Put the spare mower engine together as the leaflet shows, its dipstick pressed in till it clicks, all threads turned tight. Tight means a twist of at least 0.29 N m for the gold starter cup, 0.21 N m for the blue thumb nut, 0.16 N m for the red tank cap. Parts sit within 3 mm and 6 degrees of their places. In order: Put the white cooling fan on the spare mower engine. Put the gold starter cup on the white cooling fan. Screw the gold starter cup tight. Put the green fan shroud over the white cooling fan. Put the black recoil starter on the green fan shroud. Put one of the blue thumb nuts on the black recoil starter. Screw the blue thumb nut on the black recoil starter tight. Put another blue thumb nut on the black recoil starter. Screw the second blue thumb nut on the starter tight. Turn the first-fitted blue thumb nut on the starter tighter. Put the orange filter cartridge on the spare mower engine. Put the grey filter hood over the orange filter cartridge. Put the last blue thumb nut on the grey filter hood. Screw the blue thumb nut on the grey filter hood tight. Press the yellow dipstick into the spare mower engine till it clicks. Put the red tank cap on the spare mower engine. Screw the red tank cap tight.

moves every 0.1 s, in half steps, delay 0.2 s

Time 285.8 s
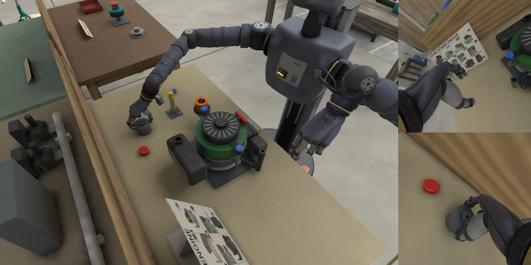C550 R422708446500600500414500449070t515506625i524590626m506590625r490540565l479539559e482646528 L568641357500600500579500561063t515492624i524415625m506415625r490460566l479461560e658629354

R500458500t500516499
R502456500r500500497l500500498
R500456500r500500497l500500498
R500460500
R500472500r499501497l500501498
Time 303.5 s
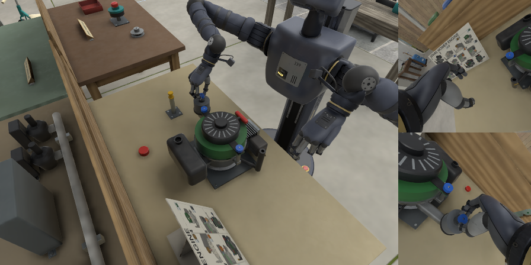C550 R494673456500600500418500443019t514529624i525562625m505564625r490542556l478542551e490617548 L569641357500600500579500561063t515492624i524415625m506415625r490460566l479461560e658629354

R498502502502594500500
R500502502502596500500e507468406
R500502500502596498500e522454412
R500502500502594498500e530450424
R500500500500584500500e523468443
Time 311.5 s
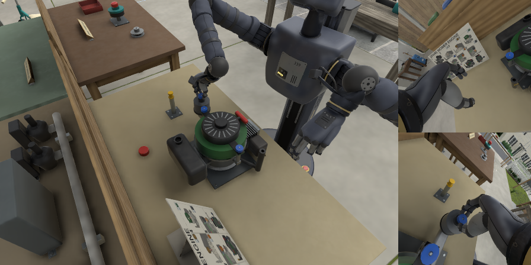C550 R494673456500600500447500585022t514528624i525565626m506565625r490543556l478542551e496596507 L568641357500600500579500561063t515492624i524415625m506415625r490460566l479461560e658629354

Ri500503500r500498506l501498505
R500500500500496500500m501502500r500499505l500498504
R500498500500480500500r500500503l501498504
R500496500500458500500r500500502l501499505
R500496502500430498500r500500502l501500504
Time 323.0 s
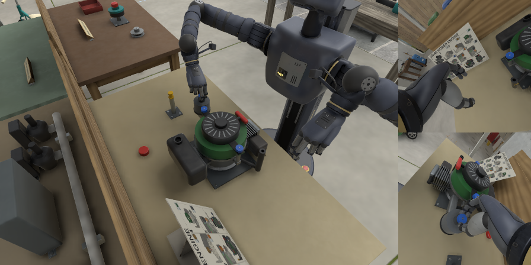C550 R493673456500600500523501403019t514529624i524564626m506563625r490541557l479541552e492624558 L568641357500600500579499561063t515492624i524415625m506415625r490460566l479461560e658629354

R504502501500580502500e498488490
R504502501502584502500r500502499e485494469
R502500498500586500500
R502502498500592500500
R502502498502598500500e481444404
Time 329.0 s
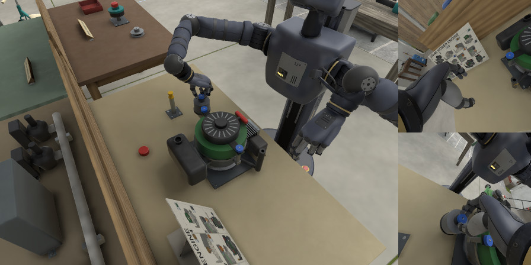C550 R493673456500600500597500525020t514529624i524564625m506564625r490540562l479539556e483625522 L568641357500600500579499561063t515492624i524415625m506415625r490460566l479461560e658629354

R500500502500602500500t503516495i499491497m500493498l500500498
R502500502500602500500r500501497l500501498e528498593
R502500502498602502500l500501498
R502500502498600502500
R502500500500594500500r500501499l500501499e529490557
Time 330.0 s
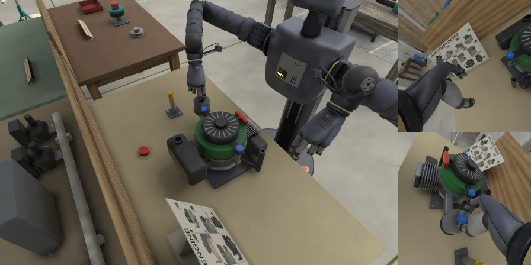C550 R494674456500600500499500400019t514529624i524564625m506564625r490542557l478541551e494623560 L568641357500600500579499561063t515492624i524415625m506415625r490460566l479461560e658629354

R502500498502586502500
R502500498502590502500
R502500498502596502500
R500500498502600502500
R501500496502600502500
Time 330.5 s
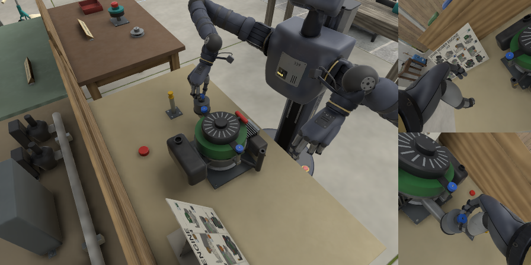C550 R494674456501600500427500431019t514530624i524564625m506564625r490542556l478542551e492617552 L568641357500600500579500561063t515492624i524415625m506415625r490460566l479461560e658629354

R500500498502602500500e494458384
R500500498502602500500
R501500496502602502500e514460399
R500500498502602500500e528448409
R498500498502594500500e534450424
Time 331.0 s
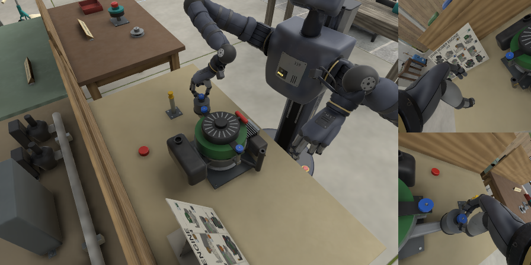C550 R494674456501600499402501521019t515529624i524564625m506564625r490542556l478542551e489607524 L569641357500600500579500561063t515492624i524415625m506415625r490460566l479461560e658629354

R498500498502574500500
R498500498502550500500t503510498i499494499m500496499
R498500500502526500500t501501500i500499500m500499500
Rt500499500i500501500m500501500
Rt500498500i500503500m500502500
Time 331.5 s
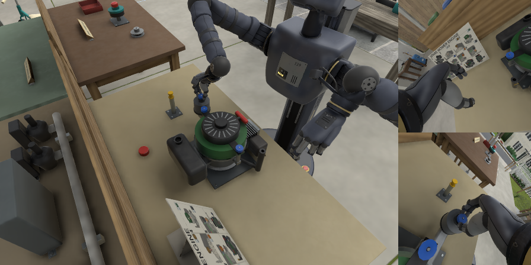C550 R494674456500600500444500583020t515529624i524564625m506564625r490542556l478542551e494598508 L569641357500600500579500561063t515492624i524415625m506415625r490460566l479461560e658629354

Rt500497500i500504500m500504500
Rt501495500i500505500m500505500r500499502l500499501
Ri500503500r500497503l501498504
Rm500503500r500499506l500499503
R500498500500494500500r500499504l501498505
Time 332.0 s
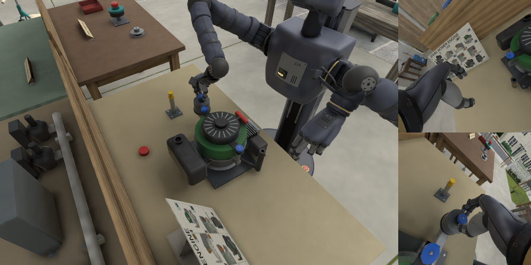C550 R494674456500600500447500585028t514525625i524569625m506568625r490542556l478542551e494598507 L569641357500600500579500561063t515492624i524415625m506415625r490460566l479461560e658629354

R500498500500478500500r500500503l500500503
R500496500500452500500r500500502l500500503e503490523
R500496500500422500500r500500502l500500502
R502498502500402500500r500500502
R502498502500396500500r500500502e493508586
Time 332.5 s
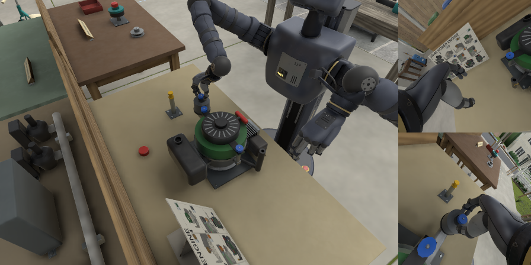C550 R494673456500600500431500573033t515522625i524570625m506571625r490540562l478540557e495597509 L568641357500600500579499561063t515492624i524415625m506415625r490460566l479461560e658629354

R500498502500396500500r500500502l501500501
R500498502500394500500r500500502e494536613
R500500502500396500500
R502500502500398500500l500499501e504558614
R500500502500402500500
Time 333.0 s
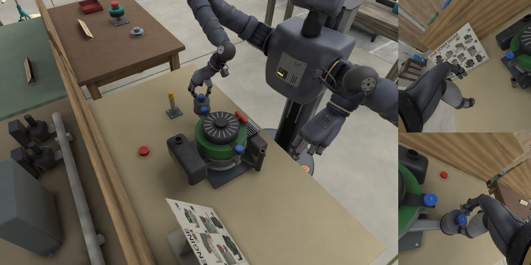C550 R494673456500600500401500483033t515522625i524570625m506571625r490540565l479540559e492602533 L569641357500600500579499561063t515492624i524415625m506415625r490460566l479461560e658629354

R498498500498408500500
R498500500498414498500e513546559
R498500500500418498500
R498500500500422500500
R498500500500422500500e489546504
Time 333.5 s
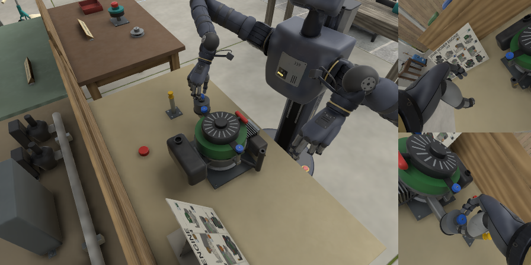C550 R494673456500600500453500412033t515522625i524570625m506571625r490540566l478539560e494617558 L568641357500600500579500561063t515492624i524415625m506415625r490460566l479461560e658629354

R498500500500418500500e479558491
R498502502500416500500e475552476
R498502502500410500500
R500502500500400500500
R500500498500394500500
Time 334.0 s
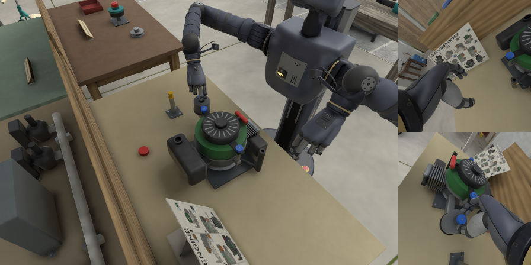C550 R494673456500600500528500404033t515522625i524570625m506571625r490540566l478539560e491629557 L568641357500600500579500561063t515492624i524415625m506415625r490460566l479461560e658629354

R500502498500394500500e471498414
R500502498500394500500
R500502498500394500500t500502500i500499500m500499500e481492402
R500502498500412500500t500506500i500495500m500495500e490486422
R500502500502440502500
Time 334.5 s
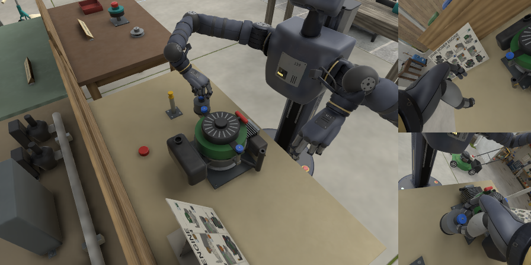C550 R493673456500600500596500471033t515522625i524570625m506571625r490540566l478539560e483631536 L568641357500600500579500561063t515492624i524415625m506415625r490460566l479461560e658629354

R500502502502468502500t500505500i499495500m500495500
R500502502t500502500i499499500
Rt500506498i499497499m500498499r500500499l501500499
Rt501510497i499495498m500496498r500500497l501500497
R500502500500514500500t501511497i499494498
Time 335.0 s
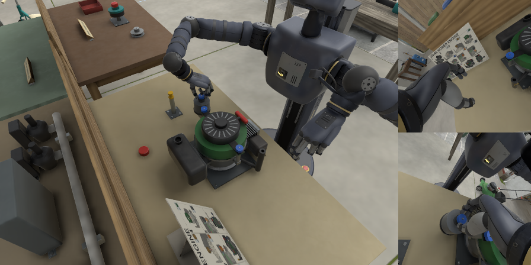C550 R494673456500600500598500520023t515528625i524566626m506566626r490540566l478539560e482629523 L569641357500600500579500561063t515492624i524415625m506415625r490460566l479461560e658629354

R500500500500536500500t501511497m500495498r500500497
R500500502500562500500i499494499r500500497l501501497e507494556
R500500502500586500500
R500500500500600500500r500500497
R500500500500602502500t502513497i499493498m499494498r500501497l500500498
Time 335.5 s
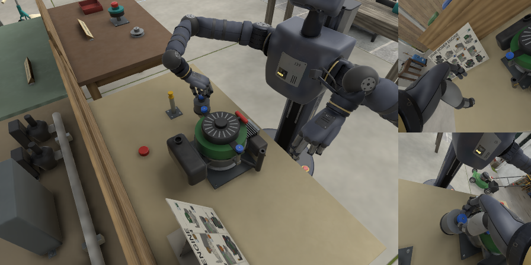C550 R493674456500600500600500493020t514530624i523565625m506565625r490540562l479539556e483629530 L568641357500600500579499561063t515492624i524415625m506415625r490460566l479461560e658629354

R500500502498602502500t502514496i499492498l500500498e531496588
R500500500498602500500t502510498i499494499m500496499r500501497l500500498
R502500500498596500500t502511497i499493498m500495499l500501498
R502500500498588500500t503514496i499492498m500495498r500501498
R500500500500584498500m500494498e518488529
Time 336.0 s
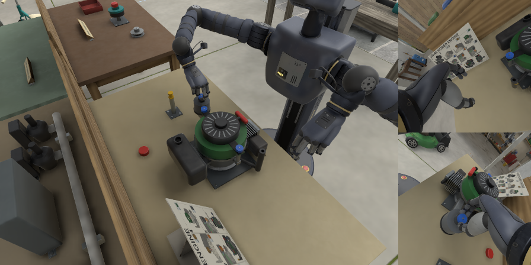C550 R493674456500600500550501414020t514530624i524565625m506564624r490541558l479540553e489629553 L569641357500600500579500561063t515492624i524415625m506415625r490460566l479461560e658629354

R500500498500582498500t503515496r500501499l500501499
R502500498500582500500i498492498r499502499
R502500500500586500500
R500502498500588500500
R500502498502592500500
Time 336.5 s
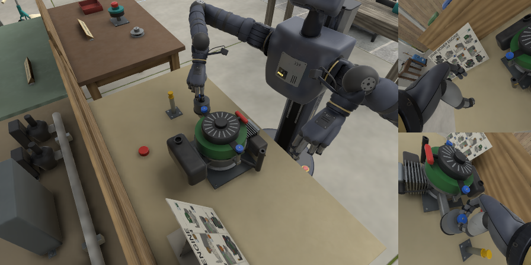C550 R494674456500600500472500404019t514530624i524564625m506564625r490542556l478542551e493626560 L569641357500600500579499561063t515492624i524415625m506415625r490460566l479461560e658629354

R500500498502598500500
R500502498502602500500e476450395
R500502498502604500500t505515495i499491497
R500500498502604500500e492456381
R500502498502602498500e509444390
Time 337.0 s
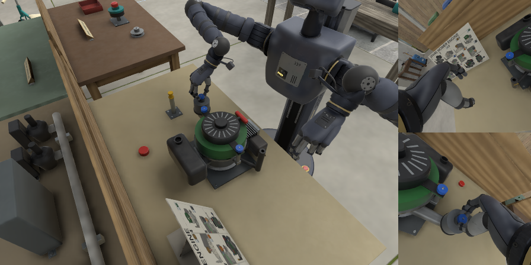C550 R494674456500600499408500462019t514530624i524565625m506564625r490543556l478542551e488617542 L568641357500600500579500561063t515492624i524415625m506415625r490460566l479461560e658629354

R500502498502604498500e526430397
R500500498502604498500e535432406
R500500498502596500500e532454424
R498500498502576500500
R498500498502552498500t503509498i499495499m500496499e513488466
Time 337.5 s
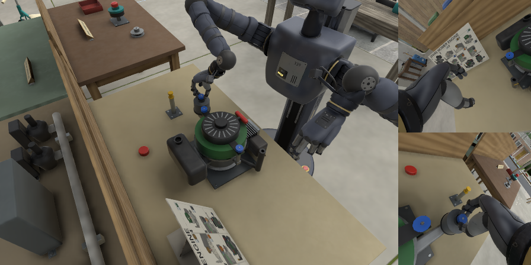C550 R494674456500600499417500555019t515530624i524564625m506564625r490543556l478542551e492601514 L569641357500600500579500561063t515492624i524415625m506415625r490460566l479461560e658629354

R500500500500528498500t501501500i500499500m500499500
R500500500500510498500t502499500i500502500m500501500
Rt502498500i500503500m500503500
Rt502497500i500504500m500504500
Rt501497500i500504500m500504500
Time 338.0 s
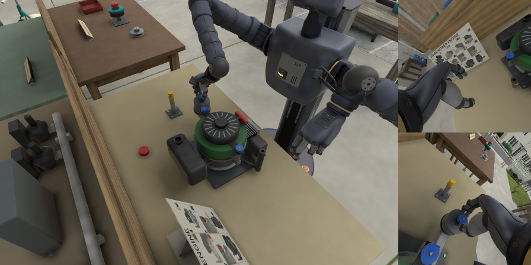C550 R494674456499600500446500584022t513528624i524565625m506565625r490543556l478542551e495597507 L569641357500600500579500561063t515492624i524415625m506415625r490460566l479461560e658629354

hold
Rt500498500m500502500r500499502l500499501
R502498498500492500500t501498500i500501500r500498506l501498505
R502498498500478500500m500501500r500499505l500498504
R502496500500454500500r500499503l501499506
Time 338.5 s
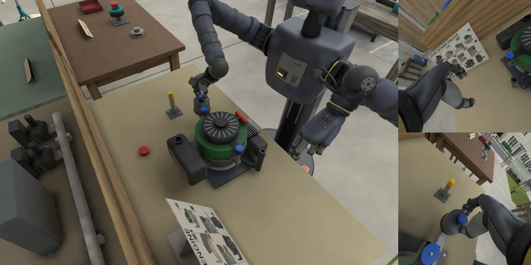C550 R494674456500600500447500585030t514525624i524570625m506570625r490543556l478542551e495597507 L569641357500600500579500561063t515492624i524415625m506415625r490460566l479461560e658629354

R500496502500426500500r501498504e497492542
R500498502500406500500i499500500l501500504
R502498502500400500500r500499503l500500502
R502500502500400500500e493518594
R500498502500400500500r500501501
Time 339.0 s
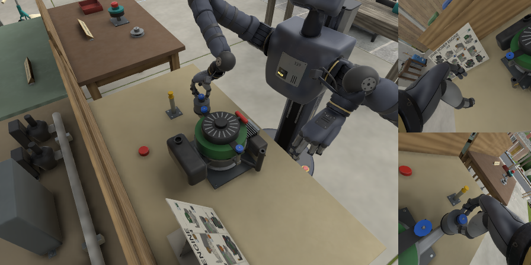C550 R494673456500600500410500544032t515523624i524570625m506570625r491539564l479539558e494597516 L569641357500600500579500561063t515492624i524415625m506415625r490460566l479461560e658629354

R500498502500400500500r500501501e498544613
R500498502500398500500r500501501
R500500502500400500500
R498500502500408500500e511556585
R498500502500414500500
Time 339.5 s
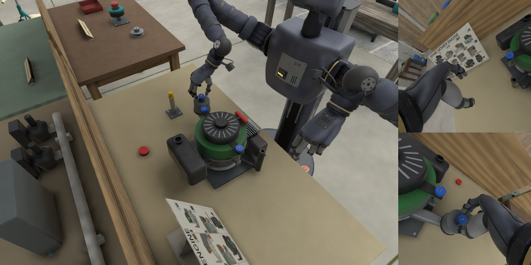C550 R494673456500600500413500451032t515523624i523570625m506570625r490540565l478539559e493607544 L569641357500600500579499561063t515492624i524415625m506415625r490460566l479461560e658629354

R500500500498418498500
R500502500498420498500
R498502500500420500500e491544507
R496502499500420500500e481552491
R498502502500418500500e477550478
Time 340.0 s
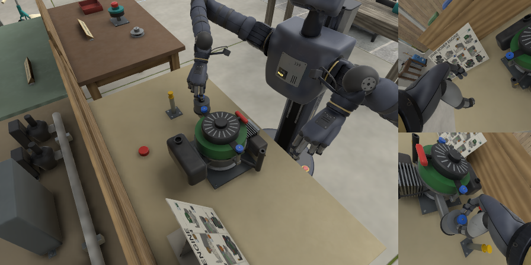C550 R494673456500600500478500403032t515523624i523570625m506570625r490540566l478539559e495620560 L569641357500600500579500561063t515492624i524415625m506415625r490460566l479461560e658629354

R500502502500412500500
R500502500500408500500t500502500i500497500m500497500
R500502498498426500500t500510500i500490500m500490500
R500504498498450500500t500504500i500498500m500498500
R500502500500474502500t500500501i500499500m500498500
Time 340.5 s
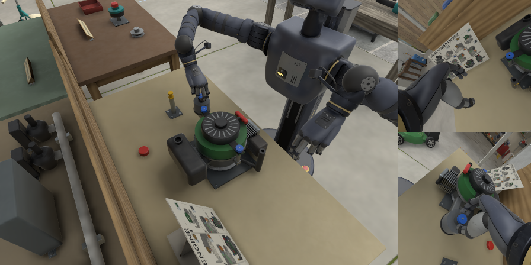C550 R494673456500600501555500417031t515523624i523570625m506570625r490540566l478539559e488630552 L568641357500600500579500561063t515492624i524415625m506415625r490460566l479461560e658629354

Rt500503499i500497499m500498499
Rt501513496i499491498m500492497r500500498l501500498
R500500500500502500500t502522493i499488497m500489496r500500497
R500500500t502523492i498488496m499488495l501500497
R500500500500502500500m499489496r500500497
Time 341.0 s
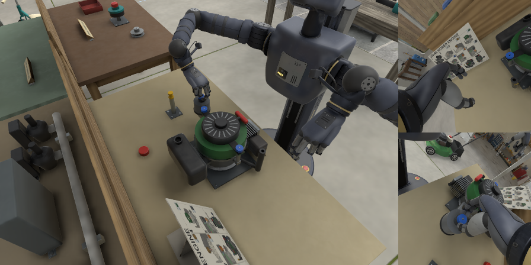C550 R494674456500600500573500432021t515528624i524564625m506564625r490540565l479539559e486631547 L569641357500600500579500561063t515492624i524415625m506415625r490460566l479461560e658629354

Rr500500497l500500498
R500500500500502500500l500500498
Rr500500497l500501498
R500500500500502500500
Rr500501497l500501498
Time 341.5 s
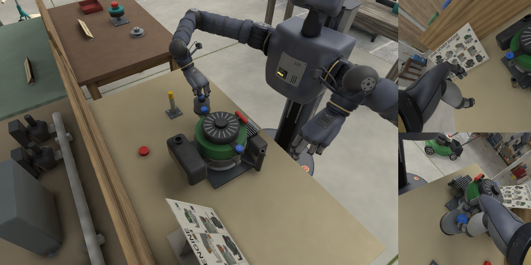C550 R494674456500600500572500431019t515529624i524563625m505563625r490540561l479540555e487631548 L569641357500600500579500561063t515492624i524415625m506415625r490460566l479461560e658629354

R500500500500506500500
R500500500500536500500
R500500500502572500500r499501498l500501498e523492550
R500500500500588500500
R502500500498586500500
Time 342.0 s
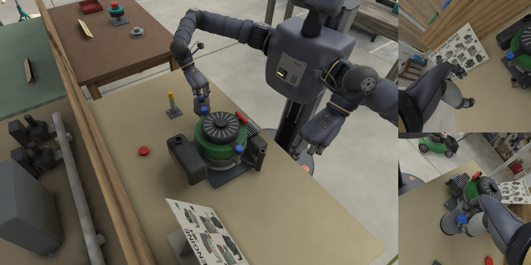C550 R494674456500600500563500422019t515529624i524563625m505563625r490541558l479541552e488631550 L568641357500600500579499561063t515492624i524415625m506415625r490460566l479461560e658629354

R500498500498558500500r500502499
hold
R500498498500504500500
hold
hold
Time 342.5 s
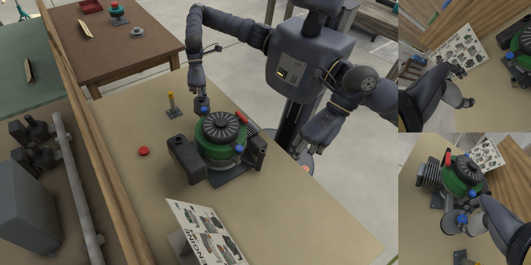C550 R494674456500600499509499400018t513530624i524563625m505563625r490543556l478542551e492630559 L569641357500600500579500561063t515492624i524415625m506415625r490460566l479461560e658629354

R500500500500516500500
R500500500502532500500
R502500498502538500500t506522493i498489497e503484505
R502500498500538500500
R502500498500538500500
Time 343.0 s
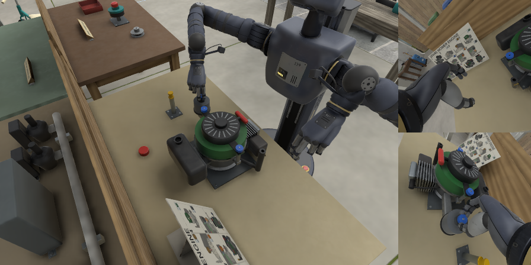C550 R494674456500600500493500400018t512530624i524563625m505563625r490543555l478542551e492629560 L569641357500600500579500561063t515492624i524415625m506415625r490460566l479461560e658629354

R502500498500536500500
R502500498500522500500
Rt510523492m500489495
hold
hold
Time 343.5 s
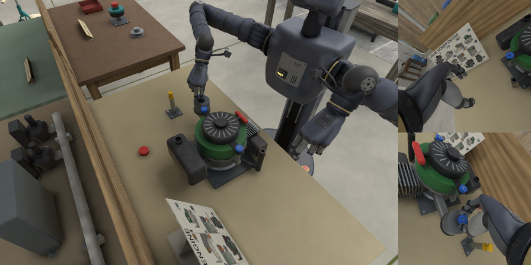C550 R494674456499600500466500406018t511529624i524562625m506563625r490543555l478542551e493626559 L568641357500600500579500561063t515492624i524415625m506415625r490460566l479461560e658629354

R502500500500516498500
R502500498500532500500t512523492i498489496
R502500498500538500500
R502498498500540500500
R502500498500540500500
R502500498500536500500
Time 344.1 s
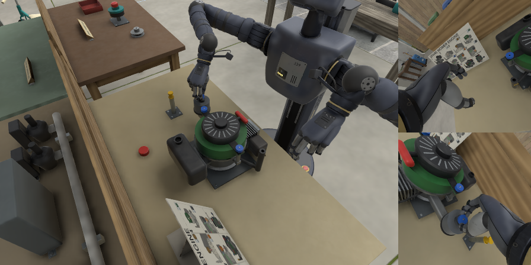C550 R494674456500600500450500414018t511529624i524562625m506563625r490543555l478542551e492625557 L568641357500600500579499561063t515492624i524415625m506415625r490460566l479461560e658629354

R502498498500522500500t514523492
hold
hold
R502500498502514500500t516523492e497484483
R502500498502526500500
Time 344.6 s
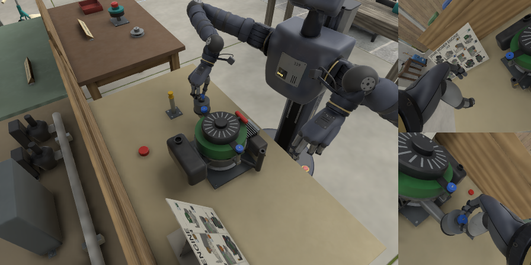C550 R494674456500600499431499428018t510529624i524562625m506563625r490543555l478542551e490623553 L568641357500600500579499561063t515492624i524415625m506415625r490460566l479461560e658629354

R503498496500530500500
R503498496500530500500
R503500496500530500500
R503500496500530500500
R503498496500520500500
